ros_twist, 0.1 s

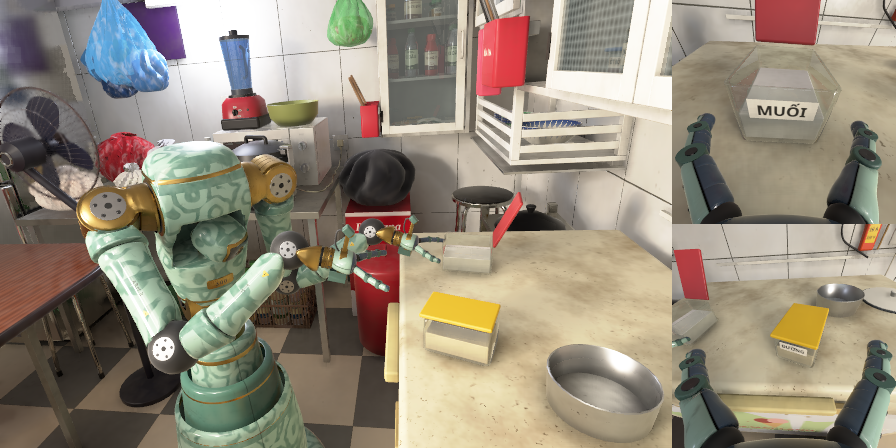R 422 187 132, 64 73 -25, 75 -66 0, 83, tips 0 -65 87, 0 65 87. L 305 465 36, 81 55 -22, 56 -83 0, 83, tips 0 58 91, 0 -57 91. Camera 884 -234 461, -77 53 -36, 59 80 -8

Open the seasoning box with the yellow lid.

right_twist: {linear: {x: 0.004, y: 0.036, z: -0.136}, angular: {x: 0.01, y: -0.01, z: -0.69}}
right_gripper: {position: 0.083}
right_thumb: {thumb_x: 0.000, thumb_y: 0.014, thumb_z: 0.017}
right_index: {index_x: 0.000, index_y: -0.036, index_z: 0.020}
left_twist: {linear: {x: -0.048, y: -0.068, z: 0.097}, angular: {x: -0.02, y: 0.09, z: -0.40}}
left_gripper: {position: 0.083}
left_thumb: {thumb_x: 0.000, thumb_y: 0.000, thumb_z: 0.000}
left_index: {index_x: 0.000, index_y: 0.000, index_z: 0.000}
